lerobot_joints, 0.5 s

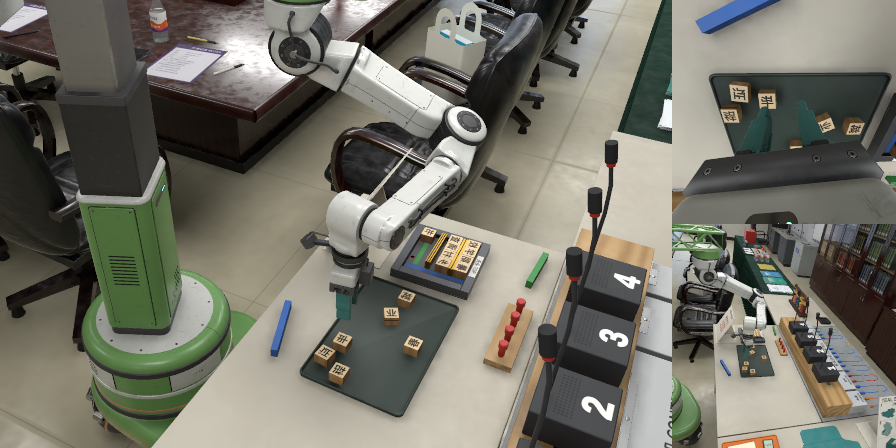R joints 8 66 104 114 -63 -88 -110, 445 -333 92, 0 1 -100, 26 96 1, 37. Torso joints 482. Base. Camera 429 -1313 1042, -1 80 -61, 100 3 3
{"j1.pos": 8.0, "j2.pos": 66.5, "j3.pos": 103.7, "j4.pos": 113.5, "j5.pos": -63.2, "j6.pos": -88.0, "j7.pos": -109.7, "grip.pos": 39, "t1.pos": 481.9, "forward.pos": 0.0, "left.pos": 0.0, "turn_left.pos": 0.0}

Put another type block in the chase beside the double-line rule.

{"j1.pos": 22.2, "j2.pos": 65.1, "j3.pos": 101.6, "j4.pos": 101.1, "j5.pos": -63.3, "j6.pos": -84.6, "j7.pos": -95.1, "grip.pos": 39, "t1.pos": 483.1, "forward.pos": 0.0, "left.pos": 0.0, "turn_left.pos": 0.0}
